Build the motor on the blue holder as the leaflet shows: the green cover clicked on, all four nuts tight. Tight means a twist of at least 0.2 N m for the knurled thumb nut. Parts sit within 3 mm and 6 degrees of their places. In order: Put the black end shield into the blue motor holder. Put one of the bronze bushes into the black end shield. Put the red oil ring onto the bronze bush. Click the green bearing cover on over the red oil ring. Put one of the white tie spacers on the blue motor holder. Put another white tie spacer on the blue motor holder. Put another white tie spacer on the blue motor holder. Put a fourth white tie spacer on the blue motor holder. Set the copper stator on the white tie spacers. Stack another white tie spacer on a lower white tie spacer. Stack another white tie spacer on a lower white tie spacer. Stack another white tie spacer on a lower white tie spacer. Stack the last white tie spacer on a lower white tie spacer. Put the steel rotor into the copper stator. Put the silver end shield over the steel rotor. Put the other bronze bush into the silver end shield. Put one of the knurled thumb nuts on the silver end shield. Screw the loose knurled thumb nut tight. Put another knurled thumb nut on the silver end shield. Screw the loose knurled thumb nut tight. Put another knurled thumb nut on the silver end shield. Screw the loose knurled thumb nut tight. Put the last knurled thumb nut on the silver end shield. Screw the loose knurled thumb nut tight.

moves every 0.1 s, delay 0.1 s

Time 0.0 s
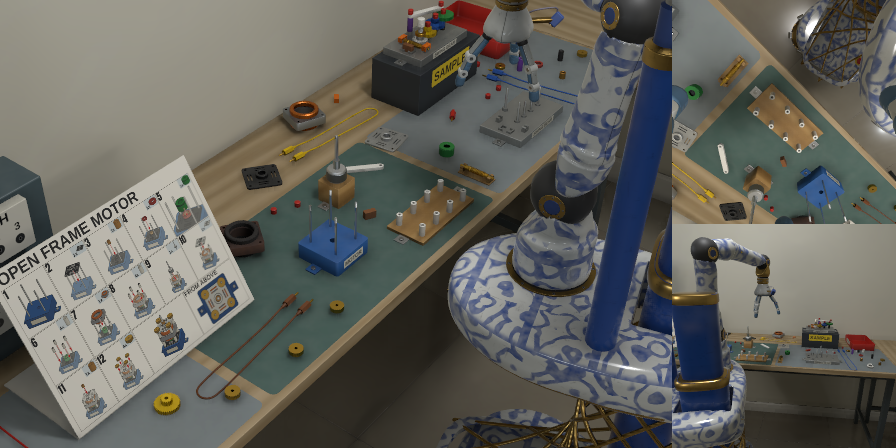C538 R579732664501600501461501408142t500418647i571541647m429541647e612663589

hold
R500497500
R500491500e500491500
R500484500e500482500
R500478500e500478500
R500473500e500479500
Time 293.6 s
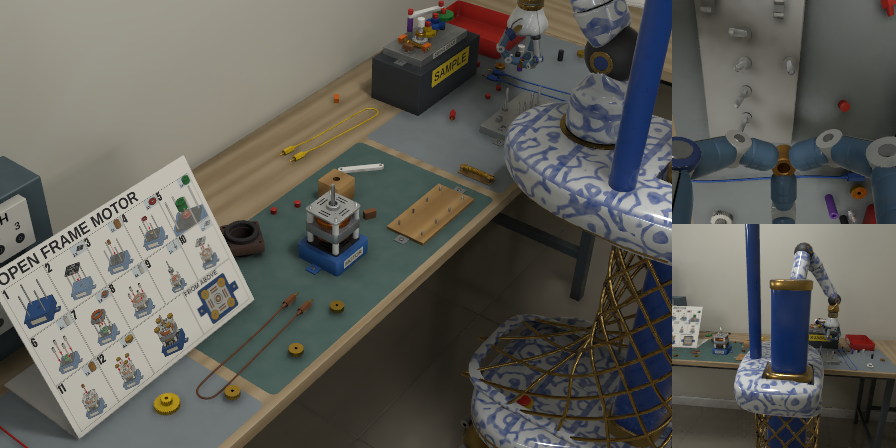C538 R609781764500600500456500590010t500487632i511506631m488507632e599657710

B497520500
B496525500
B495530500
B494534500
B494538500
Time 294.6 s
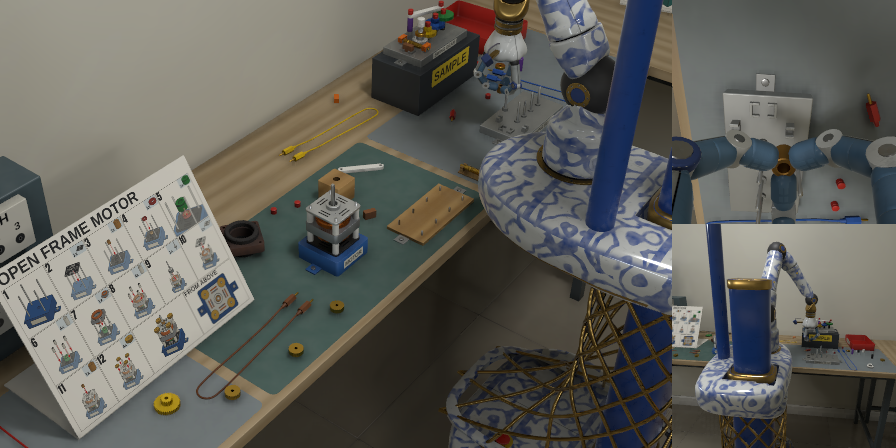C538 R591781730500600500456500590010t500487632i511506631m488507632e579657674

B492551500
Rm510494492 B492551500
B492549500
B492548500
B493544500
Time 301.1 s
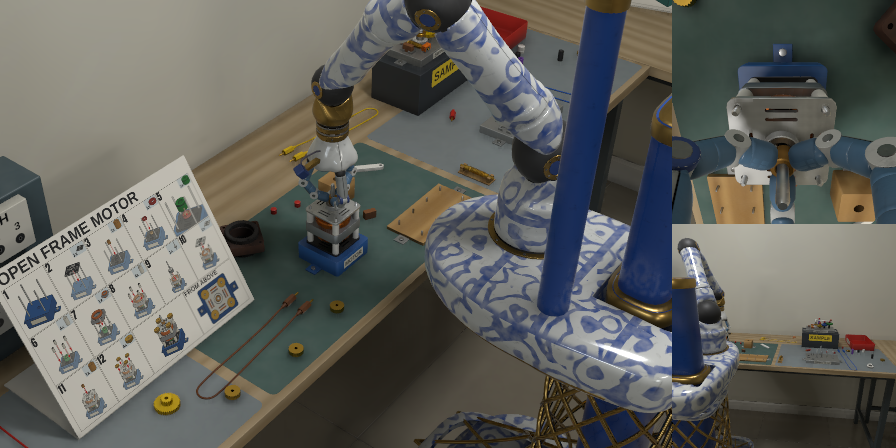C538 R499779627500600500462500593010t500486632i511506631m488506631e538656587

hold
hold
hold
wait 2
R500501500
R500503500
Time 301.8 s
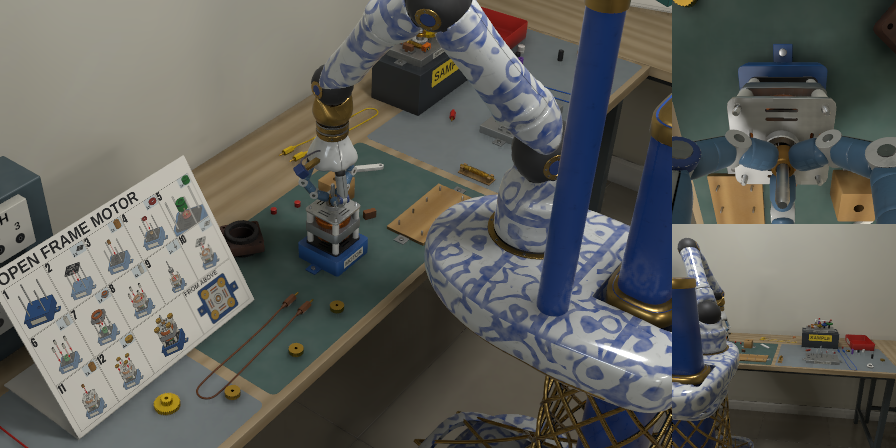C538 R499778627500600500462500593010t500487632i511506632m488506631e538656587

R500504500
R500500500
hold
Ri492495494m511495493
hold
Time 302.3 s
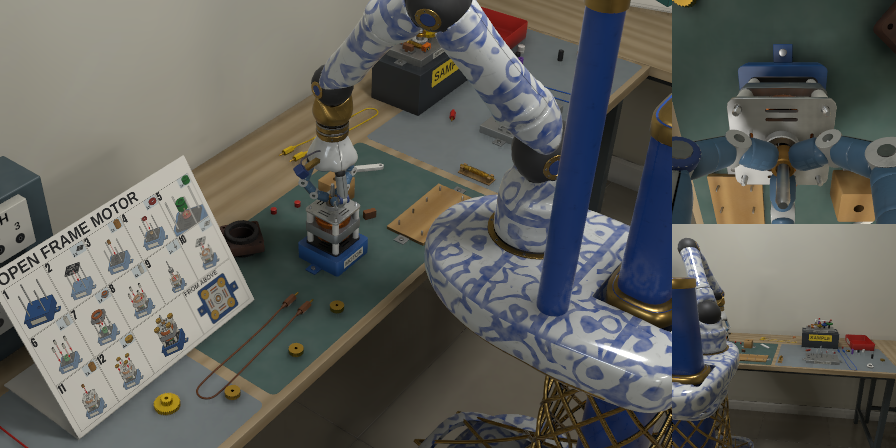C538 R499778627500600500462500593010t500487632i511506632m488506631e538656587

hold
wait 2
R500501500
hold
R500502500
hold
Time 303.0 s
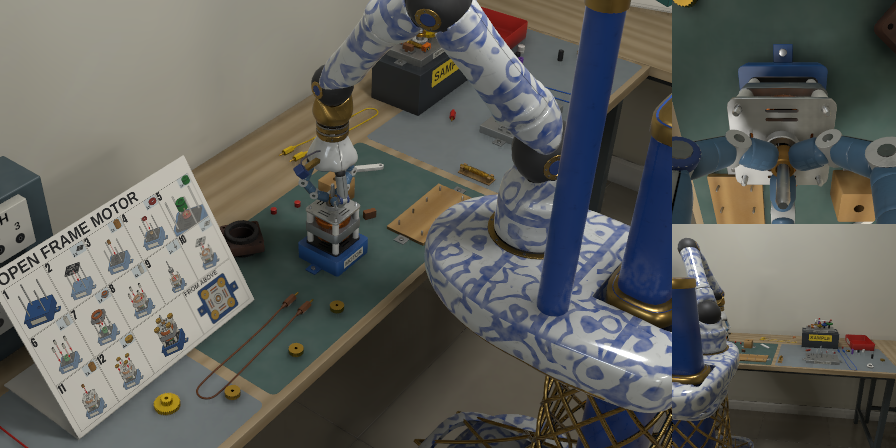C538 R499779627500600500462500593010t500487632i511506631m488506631e538656587

hold
R500500501
R501500500
hold
R499499499
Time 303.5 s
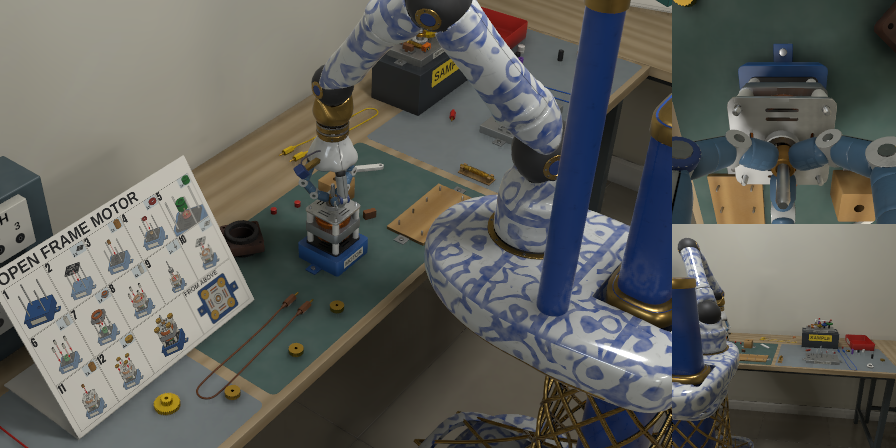C538 R499779627500600500462500593010t500487632i511506632m488506631e539656587

hold
R499500500
R500502500
R500502500
R500502500
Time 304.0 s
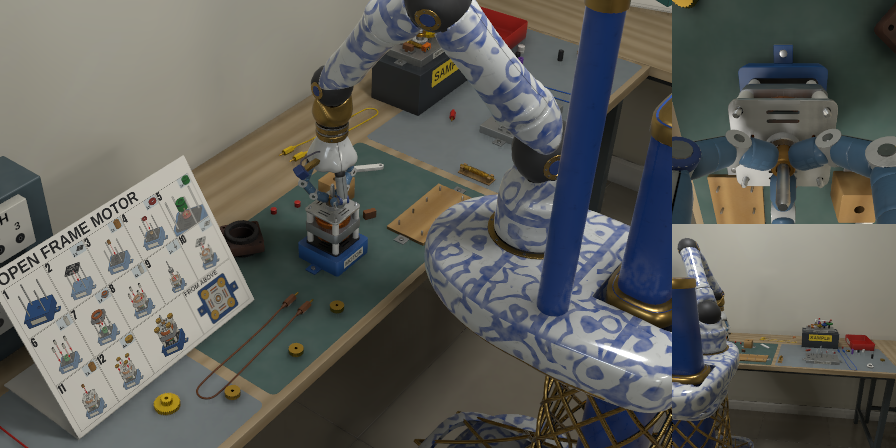C538 R499779627500600500462500593010t500487632i511506632m488506631e538656587

R500502500
R500502500
R500502500
R500502500
R500502500
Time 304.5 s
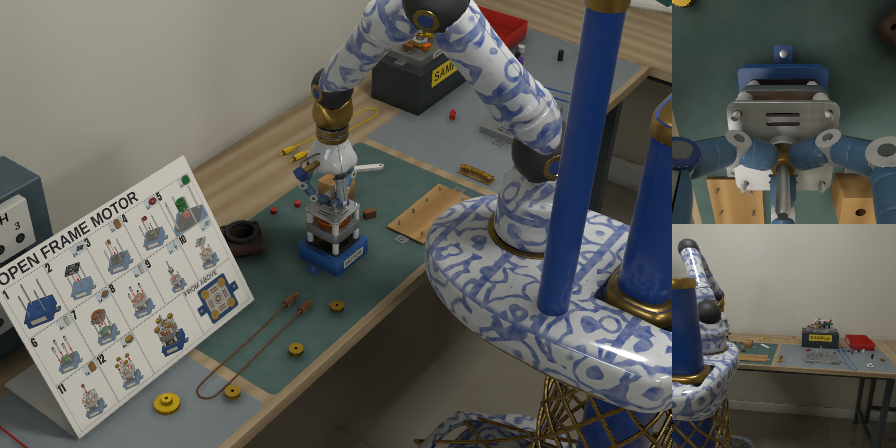C538 R499780627500600500462500593010t500487632i511506632m488506631e538657587

R500502500
R500503500
hold
R500504500
R500503500499499500500
hold
R500502500
R500500500
